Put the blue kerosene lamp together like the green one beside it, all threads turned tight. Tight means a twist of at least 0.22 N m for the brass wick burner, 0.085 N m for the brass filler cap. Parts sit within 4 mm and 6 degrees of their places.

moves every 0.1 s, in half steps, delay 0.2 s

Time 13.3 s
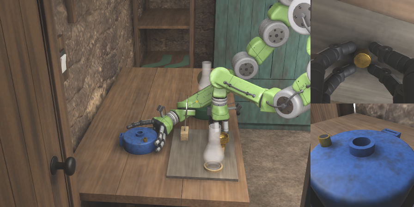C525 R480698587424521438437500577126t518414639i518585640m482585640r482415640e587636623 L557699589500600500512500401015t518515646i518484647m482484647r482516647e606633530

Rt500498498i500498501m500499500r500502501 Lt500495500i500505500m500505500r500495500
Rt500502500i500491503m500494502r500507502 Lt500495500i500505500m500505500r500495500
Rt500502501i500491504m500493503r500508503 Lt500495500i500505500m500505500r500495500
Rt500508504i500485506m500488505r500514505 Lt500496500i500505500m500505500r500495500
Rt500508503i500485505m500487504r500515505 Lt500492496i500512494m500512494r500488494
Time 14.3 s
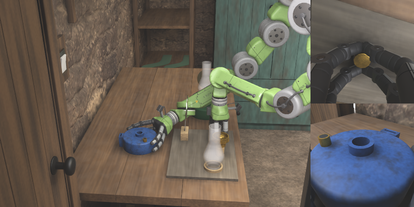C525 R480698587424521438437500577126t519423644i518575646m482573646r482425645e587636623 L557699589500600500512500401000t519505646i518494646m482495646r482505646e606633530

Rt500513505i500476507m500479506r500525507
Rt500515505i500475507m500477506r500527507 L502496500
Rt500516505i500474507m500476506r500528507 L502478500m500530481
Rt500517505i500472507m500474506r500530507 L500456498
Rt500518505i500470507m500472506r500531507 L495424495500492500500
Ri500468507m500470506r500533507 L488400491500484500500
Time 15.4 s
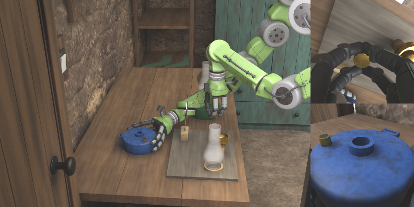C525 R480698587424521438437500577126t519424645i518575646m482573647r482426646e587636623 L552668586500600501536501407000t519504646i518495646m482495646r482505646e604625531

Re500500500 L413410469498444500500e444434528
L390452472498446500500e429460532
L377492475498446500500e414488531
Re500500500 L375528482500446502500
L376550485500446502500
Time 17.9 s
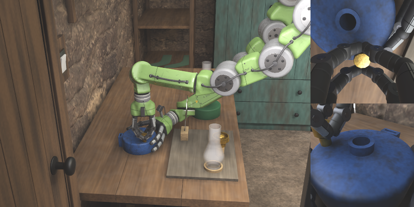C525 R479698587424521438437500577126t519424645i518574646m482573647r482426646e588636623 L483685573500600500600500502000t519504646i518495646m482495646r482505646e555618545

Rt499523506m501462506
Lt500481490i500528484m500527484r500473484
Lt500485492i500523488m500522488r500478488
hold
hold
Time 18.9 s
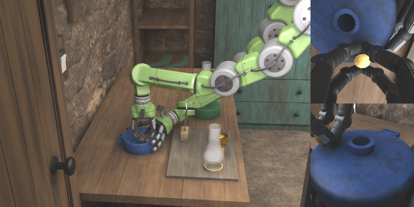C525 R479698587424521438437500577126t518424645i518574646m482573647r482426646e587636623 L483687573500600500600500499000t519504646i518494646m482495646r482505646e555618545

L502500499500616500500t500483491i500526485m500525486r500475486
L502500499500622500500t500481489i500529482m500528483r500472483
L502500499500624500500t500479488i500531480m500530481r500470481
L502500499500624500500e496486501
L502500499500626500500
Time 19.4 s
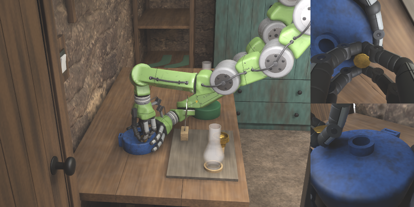C525 R479698587424521438437500577126t518424645i518574646m482573647r482426646e588636623 L483687573500600500559500419000t519504646i518494646m482495646r482505646e555617545

L502500499500626500500
L502500499500624500500
L502500499500624500500
L502500499502624500500
Re496500501 L502500499502624500500e494482501
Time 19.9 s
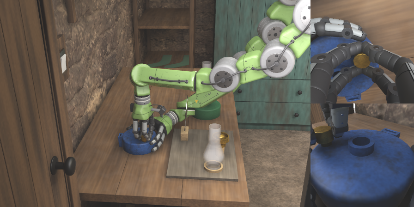C525 R479698587424521438437500577126t518424645i518574646m482573647r482426646e587635623 L483687573500600500454500411000t519504646i518494646m482495646r482505646e555615545

L502500499500624500500
L502500499500626502500
L502500500500626502500
L502500499500624500500
L502498499500624500500
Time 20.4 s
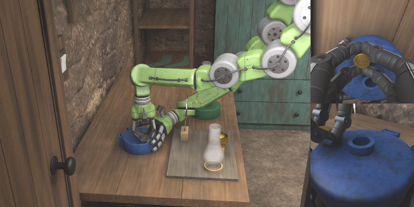C525 R479698587424521438437500577126t518424645i518574646m482573647r482426646e587636623 L483688573500600500400500502000t519504646i518494646m482495646r482505646e554611546

L502498499500624500500
L502500499500624500500
L502500500502626500500
L502498500502626500500
L502498499500624500500
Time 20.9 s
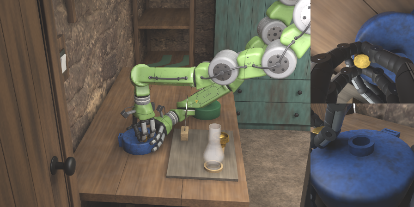C525 R479698587424521438437500577126t518424645i518574646m482573647r482426646e587636623 L483688573500600500457500590000t519504646i518494646m482495646r482505646e554608546

L502500499500624500500e496498501
L502500500502624500500
L502498499502622500500e498502500
L502498499500600500500
Rt500522505i500459507r500543506 L502498499500574500500
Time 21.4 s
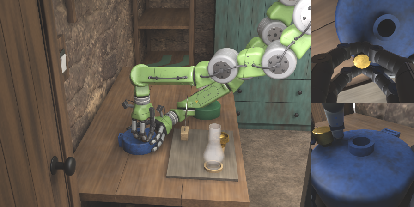C525 R479698587424521438437500577126t518424645i518575646m482573647r482426646e587636623 L483688573501600500562499579000t519504646i518494646m482495646r482505646e553607546

L502498500500540500500
hold
hold
Lt499482490i500528484m500525485r500475485
Lt499488493i500520489m500517490r500482490
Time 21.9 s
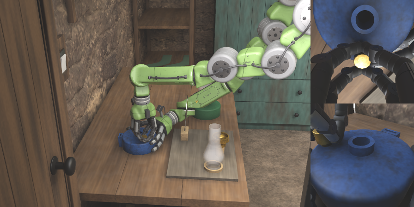C525 R479698587424521438437500577126t519425645i518574646m482573647r482426646e587636623 L483688573501600500590499544000t519504646i518494646m482497645r482504645e553606546

Lt500499498i500505496m500503497r500497497
Lt500508501i500495500m500492501r500508501
Li500493500m500491501r500509501
Lt500506501i500494501m500490502r500510502
Lm500492502
Lm500497501r500502501
L504498499500496500500t500503500i500497500m500498500r500502500
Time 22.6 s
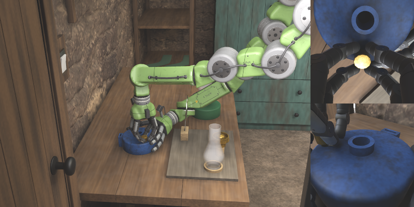C525 R479698587424521438437500577126t519424645i518574646m482573647r482426646e587636623 L483688573501600500590499544008t519512647i518488646m482488646r482512646e553606546

L502496499500468502500t500508500i500492500m500493500r500507500
L502492499499434504500t500511500i500489500m500490500r500510500
L503492497497406503500
L503494497497392503500
L500496498499386504500
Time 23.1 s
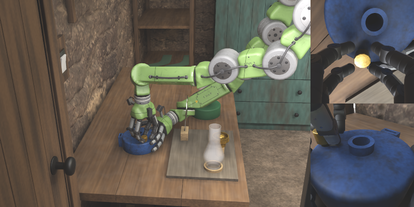C525 R479698587424521438437500577126t519424645i518574646m482573647r482426646e587636623 L483687573499600499572501570025t519521647i518480647m482480647r482520647e554607546

L500496498499384506500
L500496498501384506500
L500496498500384508500
L501498496500384508500
L501498496500384508500
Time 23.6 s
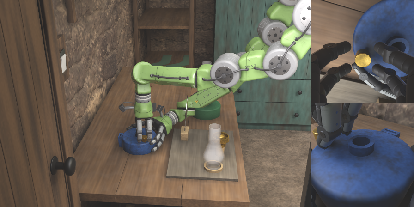C525 R479698587424521438437500577126t519424645i518574646m482573647r482426646e587636623 L483686572497600497478502598031t519524647i518477647m482476647r482524647e556611546

L501498496502384509500
L499496498504386509500
L501496496504384509500
L499496496504384511500
L500498498504384511500
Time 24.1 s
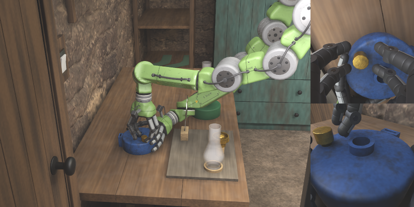C525 R479698587424521438437500577126t519424645i518574646m482573647r482426646e587636623 L482686572494600494405496532031t519524647i518477647m482476647r482524647e557615546

L500498498505386512500
L500496498505386514500
L501496496507386514500
L501496496507384514500
L499498498509384514500
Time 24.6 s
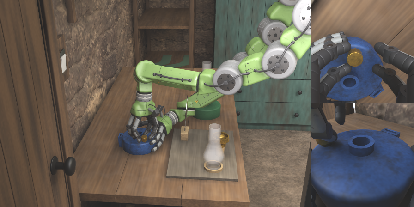C525 R479698587424521438437500577126t519424645i518574646m482573647r482426646e587636623 L481685571491599490425487436031t519524647i518476647m482476647r482524647e558618546

L499498498508386516500
L499496498508386516500
L499498496508386516500
L497500495510388517500
L499502496508402516500
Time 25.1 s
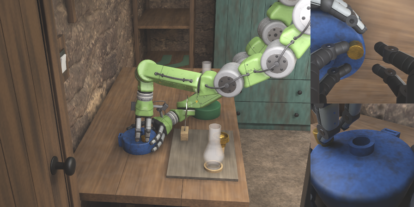C525 R479698587424521438437500578126t519425645i518574646m482573647r482426646e587636623 L481685570489599488517490402033t519524647i518474647m482476647r482524647e559620547

L500502498507422514500i500502500
L502502499504452507500i500501500
L502500499503480503500
hold
hold
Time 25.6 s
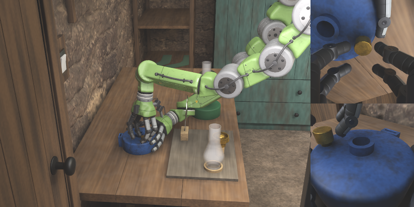C525 R479698587424521438437500577126t519425645i518574646m482573647r482426646e587636623 L480686570487598486576500435031t519524647i518476647m482476647r482524647e559621547

hold
L502500499
Lt500497500i500503500m500503500r500496500
Lt500495500i500505500m500506500r500494500
L502500500t500495500i500505500
Lt500495500i500505500m500506500r500494500
Lt500499500i500505500m500506500r500494500
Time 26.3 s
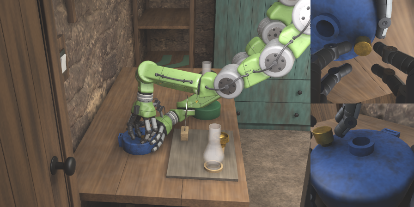C525 R479698587424521438437500577126t519425645i518574646m482573647r482426646e587636623 L480686570487598486576501435027t519521647i518478647m482478647r482521647e559621547

Li500501500m500506500r500494500
Lm500506500r500494500
Lm500506500r500494500
Lm500506500r500494500
Lm500506500r500494500
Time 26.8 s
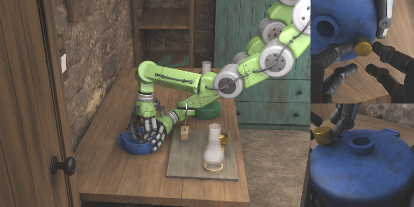C525 R479698587424521438437500577126t519425645i518574646m482573647r482426646e587636623 L480686570487598486576501435023t519520647i518481647m482487647r482513647e559621547

Lm500506500r500495500
Lt500491497i500513496m500511495r500489495
L502498499t500482493i500525489m500521487r500478487
Lt500476488i500533482m500530479r500470479
L502498499500506500500t500477489i500532483m500528481
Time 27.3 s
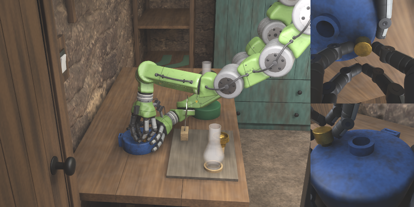C525 R479698587424521438437500577126t519425645i518574646m482573647r482426646e587636623 L480686570487598486576500435020t519518647i518483647m482494646r482505646e559621547

L500498502500534500500t500477489i500533483m500529481r500471481
L497498505500568500500
L498498510500596500500
L497498514500614502500
L501498515500622500500
L503498515500624500500
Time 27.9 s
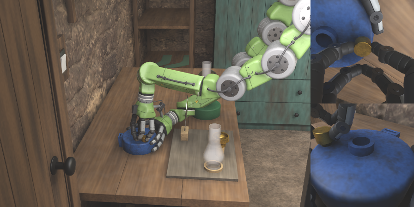C525 R479698587424521438437500577126t519424645i518574646m482573647r482426646e587636623 L479686571483598492543500410018t519517646i518483646m482495645r482504646e561623545

L505498514500624500500
L507498512500624500500
L512498511500622500500
L514498510500624500500
L515498506500624500500
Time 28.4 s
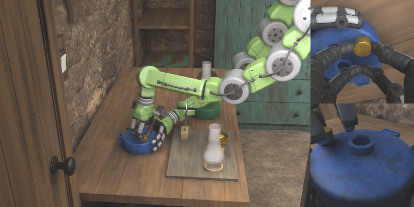C525 R479698587424521438437500577126t519424645i518574646m482573647r482426646e587636623 L480686575485598512439500421018t519517646i518483646m482495645r482504646e562624542

L516498502500624500500
L516498500500624500500
L517498498500624500500
L516498494500624500500
Rt499521506i501458507m501463506r501544506 L514498491500624500500
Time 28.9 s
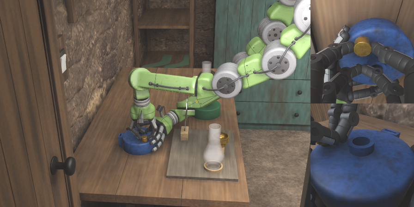C525 R479698587424521438437500577126t519425645i518574646m482573647r482426646e587636623 L484687577504598518402501517018t519517646i518483646m482495645r482504646e555617542

L511498488500624500500e464448520
L510498486502620500500e470452522
L507498487502600500500e479462518
Re500506500 L506498491500574500500
L503498495500540500500
